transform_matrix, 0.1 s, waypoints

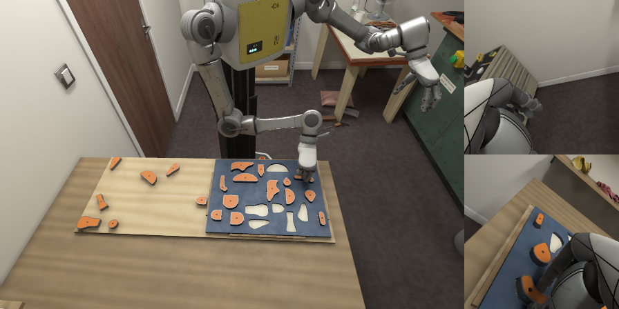R 529 -58 922, 0 -5 -100, 76 -65 3, 5, tips 16 35 134, 17 65 135, 7 49 68, -11 46 60. L 582 341 1162, 0 0 -100, -100 0 0, 104, tips 9 10 133, 25 -112 135, 6 -113 135, -11 -113 131. Base. Camera 892 -568 1737, -58 30 -75, 51 86 -6
right matrix: 0.654 0.757 0.003 0.529 0.756 -0.653 -0.047 -0.058 -0.033 0.033 -0.999 0.922; gripper: 0.005; thumb: 0.016 0.035 0.134; index: 0.017 0.065 0.135; middle: 0.007 0.049 0.068; ring: -0.011 0.046 0.060
left matrix: 0.000 -1.000 -0.002 0.582 -1.000 0.000 -0.002 0.341 0.002 0.002 -1.000 1.162; gripper: 0.104; thumb: 0.009 0.010 0.133; index: 0.025 -0.112 0.135; middle: 0.006 -0.113 0.135; ring: -0.011 -0.113 0.131
base: 0.000 0.000 0.000

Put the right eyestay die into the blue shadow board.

right matrix: 0.654 0.757 0.004 0.530 0.756 -0.653 -0.047 -0.058 -0.033 0.034 -0.999 0.922; gripper: 0.000; thumb: 0.016 0.037 0.133; index: 0.017 0.063 0.134
left matrix: 0.000 -1.000 -0.001 0.582 -1.000 0.000 -0.001 0.340 0.001 0.001 -1.000 1.162
